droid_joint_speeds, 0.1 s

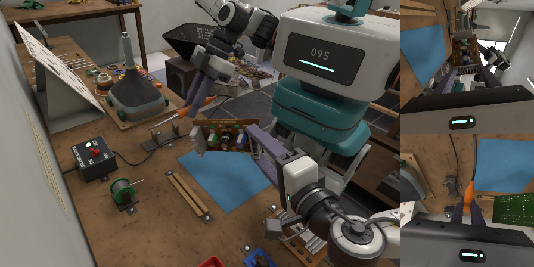R joints 133 42 -115 126 -91 78 -88, 454 -186 138, 47 -11 -88, 22 98 -1, 19. L joints 92 39 -105 73 0 79 2, 458 41 163, -40 -91 -13, 18 -21 96, 69. Torso joints 196. Base. Camera 822 253 517, -53 -57 -63, -73 68 0

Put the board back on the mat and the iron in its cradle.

[-0.30, 0.31, -0.48, 0.28, -1.26, -0.21, 0.36, 1.00, 0.07, -0.14, 0.05, -0.06, -0.54, 0.10, -0.84, 0.54, 0.031, 0.000, 0.000, 0.00]
